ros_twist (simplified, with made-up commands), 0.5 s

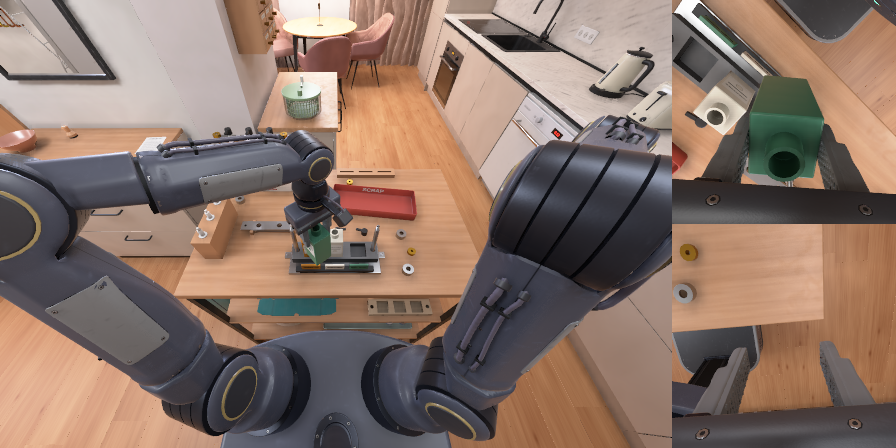R 351 -419 260, 0 0 -100, 0 -100 0, 56. L 354 47 234, 0 0 -100, -62 78 0, 49. Base. Head 0 53. Camera 47 0 683, 61 0 -80, 0 -100 0

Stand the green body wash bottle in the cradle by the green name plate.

right_twist: {linear: {x: 0.000, y: -0.001, z: 0.000}, angular: {x: 0.00, y: 0.00, z: 0.00}}
right_gripper: {position: 0.056}
left_twist: {linear: {x: 0.122, y: -0.203, z: -0.037}, angular: {x: 0.01, y: 0.01, z: 1.48}}
left_gripper: {position: 0.045}
cmd_vel: {linear: {x: 0.000, y: 0.000}, angular: {z: 0.000}}
head: {pan: 0.00, tilt: 0.00}
